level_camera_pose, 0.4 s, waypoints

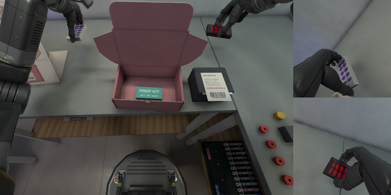R 283 296 462, -25 97 5, 21 0 98, 51, tips 15 12 124, 24 78 125, 6 78 125, -10 43 56, -22 42 51. L -282 314 475, -24 97 1, -2 1 -100, 86, tips 14 7 124, 21 -95 127, 4 -93 125, -12 -90 121, -28 -92 108. Base. Head 0 50. Camera 1211, 0 88 47, 100 0 0
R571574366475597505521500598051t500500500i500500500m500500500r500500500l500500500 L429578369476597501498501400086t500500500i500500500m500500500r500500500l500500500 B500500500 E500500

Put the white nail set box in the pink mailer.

R572573363475597505521500598036t501514498i499493499m500493498r500499500l501500500 L432576359482598500498500400072t500489503i500502501m500511500 E499500
